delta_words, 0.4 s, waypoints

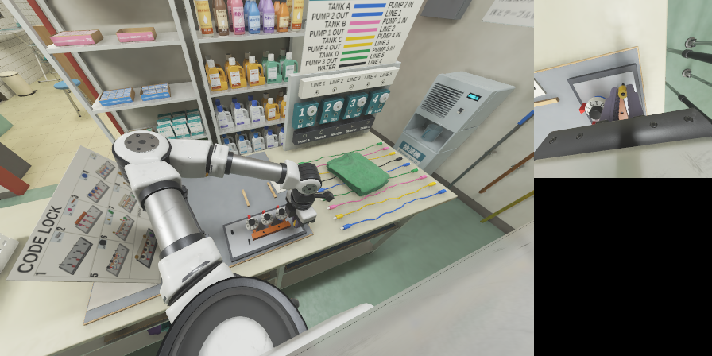R 104 563 314, 0 100 0, 37 0 -93, 15. Base. Camera 630, 0 73 68, 100 0 0

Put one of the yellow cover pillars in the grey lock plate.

R down 22 close 7 B500500500
